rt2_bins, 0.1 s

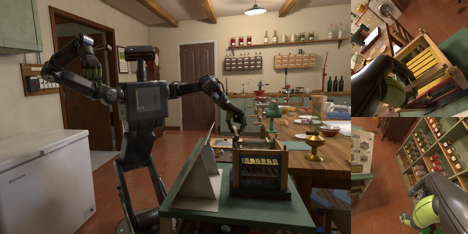R 375 -358 487, 0 0 -100, 100 0 0, 22, tips 15 21 124, 15 72 125, 6 43 74, -10 40 66, -21 39 60. L 663 165 261, -3 4 -100, -69 -72 0, 11, tips 15 -34 124, 24 -61 125, 6 -59 125, -10 -41 61, -22 -40 55. Base. Camera 1416 -597 514, -85 50 -17, 52 85 -4

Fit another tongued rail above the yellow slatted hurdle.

0 128 128 128 128 128 128 198 128 128 128 128 128 128 128 128 128 128 128 128 128 128 128 128 129 125 128 128 123 255 128 128 128 128 128 128 128 128 128 128 128 128 128 128 128 128 128 128
